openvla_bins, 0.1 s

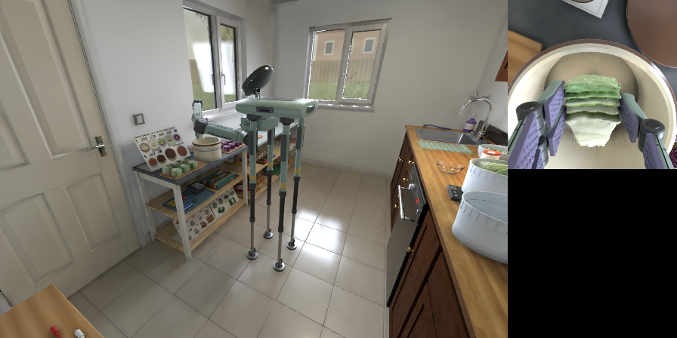R -483 -317 1857, -8 91 41, 11 -40 91, 52. Base. Camera 1467, -1 -91 -41

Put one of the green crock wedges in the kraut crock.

128 128 130 128 131 129 84 128 128 128
